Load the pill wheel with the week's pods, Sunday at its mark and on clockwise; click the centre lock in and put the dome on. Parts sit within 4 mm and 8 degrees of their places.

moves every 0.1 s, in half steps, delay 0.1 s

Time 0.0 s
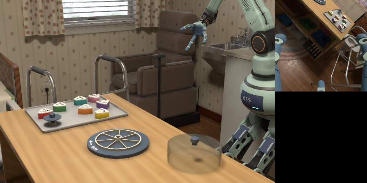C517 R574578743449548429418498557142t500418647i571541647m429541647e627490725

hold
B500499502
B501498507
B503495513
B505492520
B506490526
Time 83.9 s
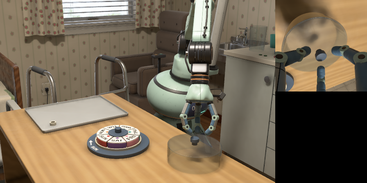C517 R548615511496594466491466407048t500468646i528516646m473515646e563508603

Rt500501500
R494502499500502500500t500504500i496498500m503498500
R486506497
R485512494500502500500t500504500m503498500
R491518492t500504500i496498500m503499500
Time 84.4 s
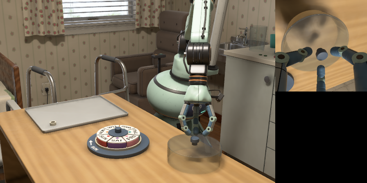C517 R546616510496594466490466407041t500472646i525515646m475514646e562509603

R498520492t500504500i497498500m503499500
R499518493t500504500i497498500m503499500
R500512496t500504500i497498500m503498500
Rt500504500i497498500m503498500
Rt500504500i497498500m503498500
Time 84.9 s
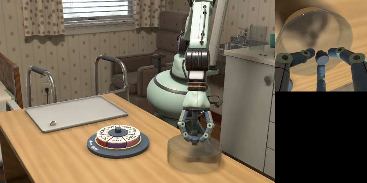C517 R545621509496594466490466407031t500478646i521512646m479512646e562512600

Rt500504500i496498500m499501500
Rt500504500i496498500
Rt500504500i501500500
R500496500t500502499i496498498m504497499
R500486500t500505497i491494496m509494497
R498472499503500499500t500505497i490494495m510494496
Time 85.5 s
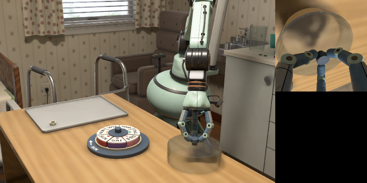C517 R545620509496594466490466407023t500484646i517509646m480511646e562511601

R498458499510500499500t500506497i489495495m511495496
R488452505510502499500t500508496i488495494m513495494
R470454513504506500500t500509495i486494493m515494493
R449462526500510500500t500510495i484493492m517493492
R428466538500514500500t500511495i482492491m519492491
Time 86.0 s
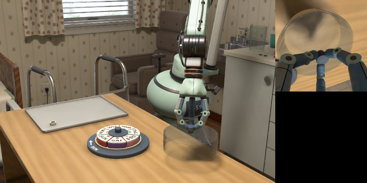C517 R539608512495596471486470406021t500485645i517508646m481510646e559507605

R417472543500516500500t500512494i481492489m519491490
R412476542500518500500
R410478541500518500500m519491490
R411482544502518501500t500511495i481492490m520491490
R411486544502518501500
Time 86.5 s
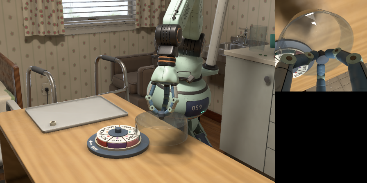C517 R517602522492595471472470409020t500486645i516508645m481510646e553502610

R411486544502518501500
R411490544500518500500
R411492544500518500500
R418496541502518501500
R433502534501514503500i480493490
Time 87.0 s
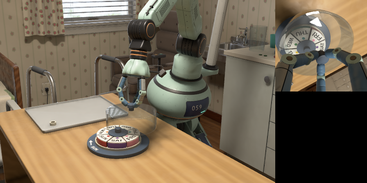C517 R492600534487596474457471415020t500486645i516508645m481510646e545500614

R452508524499510502500
R469510515500508500500
R483508509
hold
R500500500
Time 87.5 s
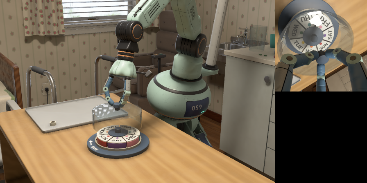C517 R482602539485596475450471418020t500486645i516508646m481510646e539501615

hold
Ri480493489m521492489
R502508501
R503520504
R503532504
R502540501
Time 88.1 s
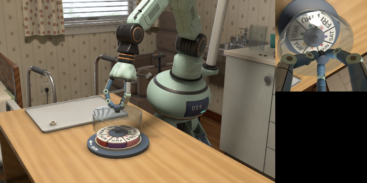C517 R483606539485596475451471418020t500486645i516508646m481511646e539502614

R500542500501500498500
R500536500
R500528500t500510495i479494489
R500520500
R499516502
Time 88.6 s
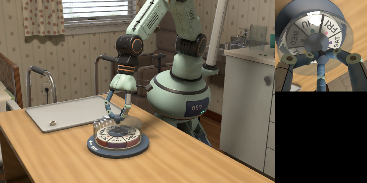C517 R483614539486596476450472418020t500486645i516509646m481511646e537505611

R499514502
R500508500
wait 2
Rt500506497i485495493m516494493
Rt500502499i495499498m505498498
Rt500499500i501501500m499501500
R500500500t500497500i503502500m497502500
R502494501t500493500i504503500m496502500
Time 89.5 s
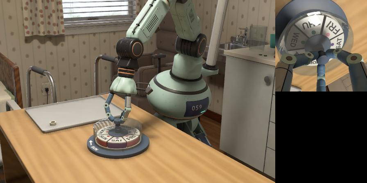C517 R483617539486596475450472418023t500485645i518510646m479512646e536506610

R503488504t500480501i514508500m487508500
R503478506t500483501i512507500m488507500
R505470507499500502500i508505500m494503500
R506456510494500503500i503502501m500500501
R507442513489500508500t500499501
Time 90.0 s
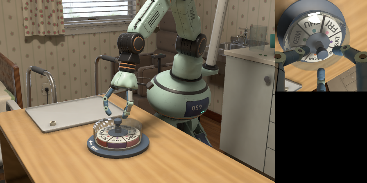C517 R484611541485595474451470418054t500466646i530517646m468518646e538503613

R507430513482500513500
R508424511475500516500
R507428508472500517500
R505436507472500517500
R503452504479500513500
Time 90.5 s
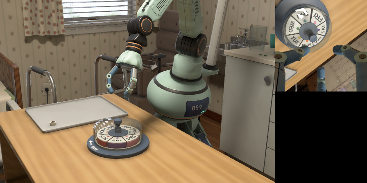C517 R485592543473585455456448427054t500465647i530518647m469518647e548491626

R501470503485500510500
R499488502
hold
R500500500
hold
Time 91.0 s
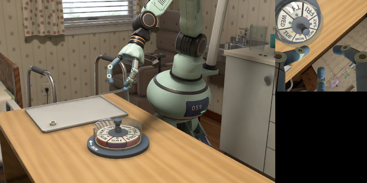C517 R485586543468579447459438433054t500465647i530518647m469518647e552487631

hold
hold
hold
hold
hold
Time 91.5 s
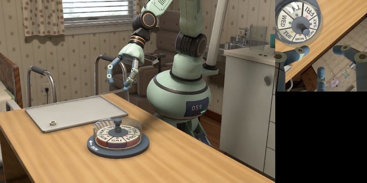C517 R485586543468579447459439432054t500465647i530518647m469518647e552487631

done
